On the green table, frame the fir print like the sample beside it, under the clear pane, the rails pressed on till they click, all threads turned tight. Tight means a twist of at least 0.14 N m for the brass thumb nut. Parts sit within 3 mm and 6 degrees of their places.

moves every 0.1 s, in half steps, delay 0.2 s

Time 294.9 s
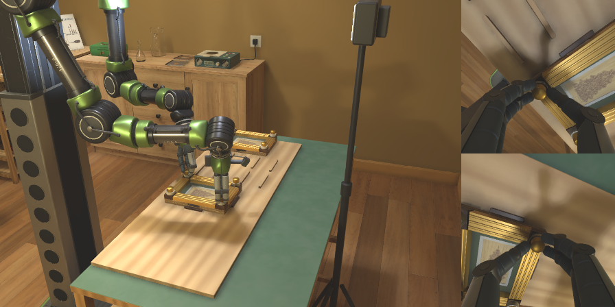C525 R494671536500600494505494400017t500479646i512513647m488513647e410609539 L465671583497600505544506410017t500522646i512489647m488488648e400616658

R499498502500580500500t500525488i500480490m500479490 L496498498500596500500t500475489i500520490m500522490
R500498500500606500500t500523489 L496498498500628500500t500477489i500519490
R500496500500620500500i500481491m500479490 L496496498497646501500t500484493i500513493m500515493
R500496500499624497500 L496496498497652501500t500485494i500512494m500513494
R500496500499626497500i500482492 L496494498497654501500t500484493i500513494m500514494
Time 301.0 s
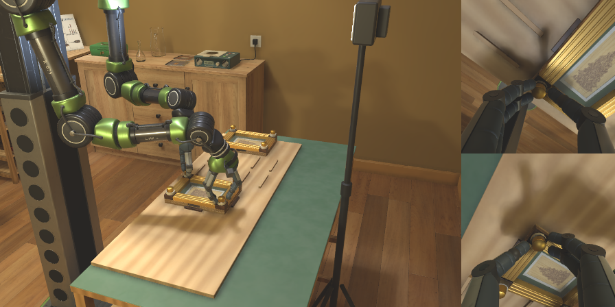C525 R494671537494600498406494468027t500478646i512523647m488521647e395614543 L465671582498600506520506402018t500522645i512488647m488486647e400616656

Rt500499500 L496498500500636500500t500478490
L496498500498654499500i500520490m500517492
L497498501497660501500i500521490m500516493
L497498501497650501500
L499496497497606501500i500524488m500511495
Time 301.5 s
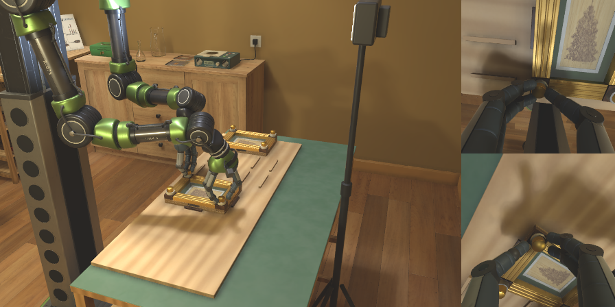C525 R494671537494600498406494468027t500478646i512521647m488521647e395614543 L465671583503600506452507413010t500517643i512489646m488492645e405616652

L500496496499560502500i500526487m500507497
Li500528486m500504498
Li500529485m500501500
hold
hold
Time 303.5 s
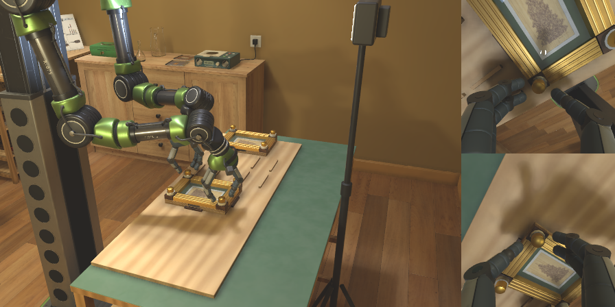C525 R494668537494600498406494467051t500465646i512533647m488533647e395614543 L465668582506600502412506453047t500532645i512468647m488468646e412616646

R426404454502468496500 L572402550497436503500
R408418439502452496500 L596420560504404517500m500503501
R397432430504440495500 L614438570506390522500
R393450424504434495500 L616456571501386518500
R394464427504434495500 L606468569497390512500
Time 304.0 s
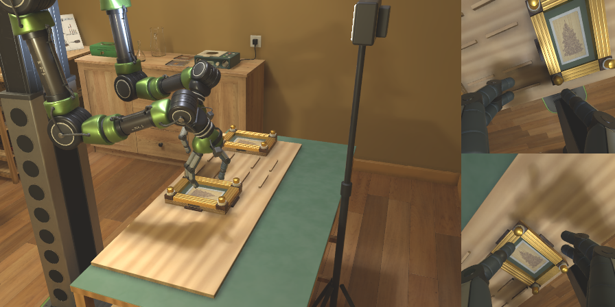C525 R482651529497600498413496451070t500456646i512542647m488543647e389615542 L477650590507600499432504427070t500544645i512457646m488456646e413616647

R405482438503448497500 L584486557496414505500
R421498451503464499500 L565502547497446501500
R446506468 L543510531
R471506481 L525508517
hold
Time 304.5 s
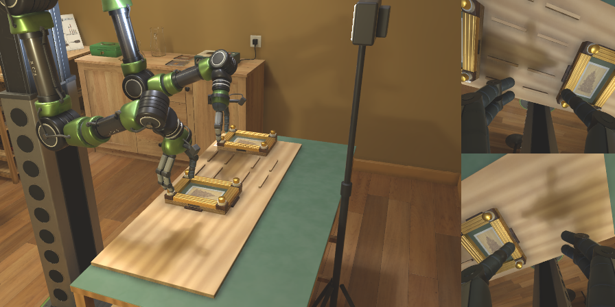C525 R464646516500600500435500424070t500456646i512542647m488543647e381616542 L495646602499600499484499401070t500544645i512457646m488457647e420615646

hold
R498500499500500500500 L499500502
hold
hold
hold
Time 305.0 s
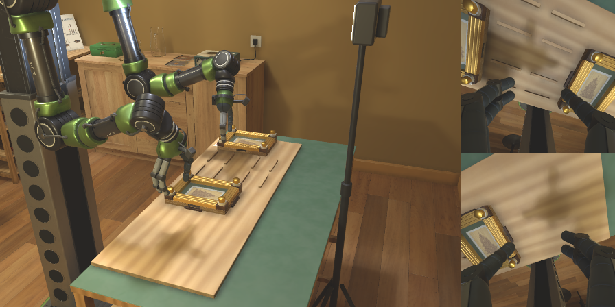C525 R462647515499600500437500422070t500456646i512542647m488543647e380616542 L498647603500600500486500401070t500544645i512457646m488457647e421615646

R497500501
hold
hold
hold
hold
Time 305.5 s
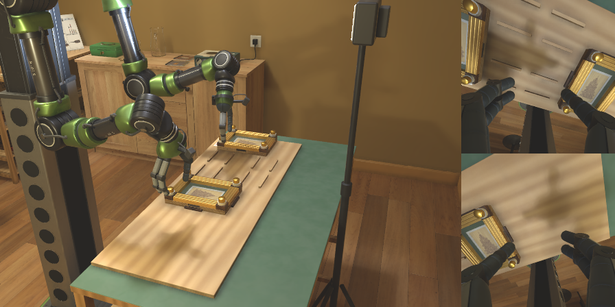C525 R462647515500600500437500422070t500456646i512542647m488543647e380616542 L498647603500600500486500401070t500544645i512457646m488457647e421615646

hold
hold
hold
hold
hold
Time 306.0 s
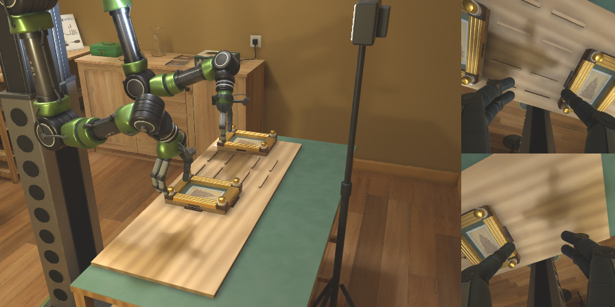C525 R462647515500600500437500422070t500456646i512542647m488543647e380616542 L498647603500600500486500401070t500544645i512457646m488457647e421615646

done
